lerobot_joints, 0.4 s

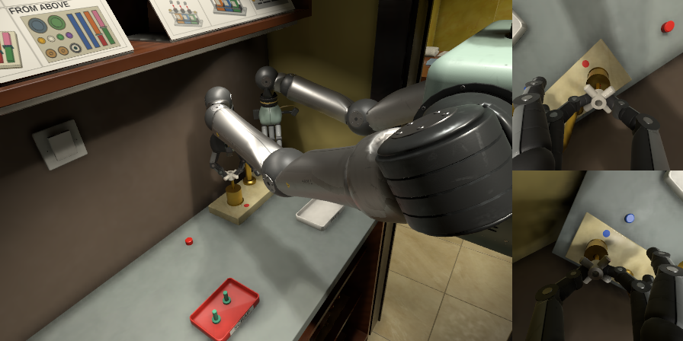R joints 56 -4 14 50 -44 -111 -94, 716 -213 142, -1 -1 -100, -65 76 0, 18, tips 0 -21 145, 23 78 144, 0 14 146, -23 79 145. L joints 57 -17 -1 46 -30 -106 -86, 695 14 143, -1 -1 -100, 63 77 -1, 19, tips 0 21 145, 23 -81 144, 0 -15 146, -23 -84 143. Torso joints 809. Base. Camera 13 564 664, 62 -60 -51, -73 -68 -9
{"right_j1.pos": 56.4, "right_j2.pos": -3.7, "right_j3.pos": 13.8, "right_j4.pos": 50.0, "right_j5.pos": -43.6, "right_j6.pos": -110.9, "right_j7.pos": -93.9, "right_grip.pos": 14, "right_thumb_x.pos": 0.0, "right_thumb_y.pos": -21.4, "right_thumb_z.pos": 144.7, "right_index_x.pos": 23.0, "right_index_y.pos": 78.2, "right_index_z.pos": 144.4, "right_middle_x.pos": 0.0, "right_middle_y.pos": 13.9, "right_middle_z.pos": 145.9, "right_ring_x.pos": -23.0, "right_ring_y.pos": 78.5, "right_ring_z.pos": 144.6, "left_j1.pos": 56.7, "left_j2.pos": -16.9, "left_j3.pos": -0.8, "left_j4.pos": 46.2, "left_j5.pos": -29.7, "left_j6.pos": -106.3, "left_j7.pos": -86.0, "left_grip.pos": 15, "left_thumb_x.pos": 0.0, "left_thumb_y.pos": 21.2, "left_thumb_z.pos": 144.6, "left_index_x.pos": 23.0, "left_index_y.pos": -81.1, "left_index_z.pos": 144.2, "left_middle_x.pos": 0.0, "left_middle_y.pos": -15.5, "left_middle_z.pos": 146.4, "left_ring_x.pos": -23.0, "left_ring_y.pos": -83.8, "left_ring_z.pos": 143.2, "t1.pos": 809.3, "forward.pos": 0.0, "left.pos": 0.0, "turn_left.pos": 0.0}

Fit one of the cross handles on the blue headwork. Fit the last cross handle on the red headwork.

{"right_j1.pos": 56.0, "right_j2.pos": -3.3, "right_j3.pos": 13.1, "right_j4.pos": 49.3, "right_j5.pos": -43.6, "right_j6.pos": -109.6, "right_j7.pos": -93.7, "right_grip.pos": 2, "right_thumb_x.pos": 0.0, "right_thumb_y.pos": -7.7, "right_thumb_z.pos": 139.8, "right_index_x.pos": 23.0, "right_index_y.pos": 78.3, "right_index_z.pos": 144.4, "right_middle_x.pos": 0.0, "right_middle_y.pos": -5.8, "right_middle_z.pos": 137.1, "right_ring_x.pos": -23.0, "right_ring_y.pos": 78.2, "right_ring_z.pos": 144.8, "left_j1.pos": 56.4, "left_j2.pos": -16.7, "left_j3.pos": -1.4, "left_j4.pos": 45.5, "left_j5.pos": -29.6, "left_j6.pos": -105.1, "left_j7.pos": -85.9, "left_grip.pos": 3, "left_thumb_x.pos": 0.0, "left_thumb_y.pos": 15.0, "left_thumb_z.pos": 142.6, "left_index_x.pos": 23.0, "left_index_y.pos": -80.9, "left_index_z.pos": 144.3, "left_middle_x.pos": 0.0, "left_middle_y.pos": -6.5, "left_middle_z.pos": 143.2, "left_ring_x.pos": -23.0, "left_ring_y.pos": -88.6, "left_ring_z.pos": 139.6, "t1.pos": 809.3, "forward.pos": 0.0, "left.pos": 0.0, "turn_left.pos": 0.0}
